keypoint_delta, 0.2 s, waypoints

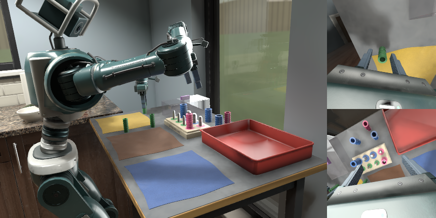R 108 185 1026, 25 97 5, 22 0 -98, 110. L -128 356 1390, 1 100 1, -3 1 -100, 51. Base. Camera 406, -2 27 96, 100 6 0

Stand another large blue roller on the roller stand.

R501501502501500495499500504 L500500500 B500500500
